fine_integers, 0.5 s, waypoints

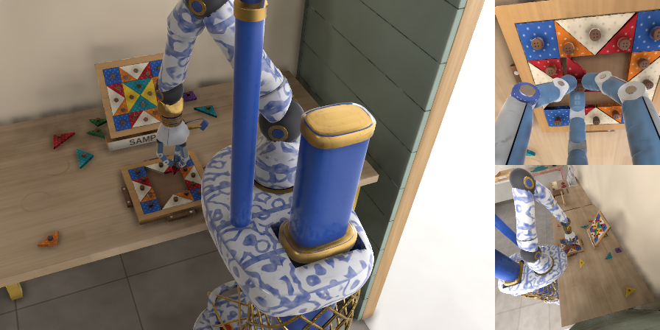R 298 206 73, 1 -2 -100, -82 57 -2, 8, tips 0 -10 146, 12 7 146, -10 6 147. Base. Camera -840 502 1107, 68 -31 -67, -39 -92 4
29776,20644,7257,-14482,27837,-363,766,0,-981,14639,1225,719,14634,-1006,554,14652,0,0,0

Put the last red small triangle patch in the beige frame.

22265,26543,6052,-15722,27176,-474,0,0,120,14087,-94,-61,13853,409,-287,13789,-2,-6,0
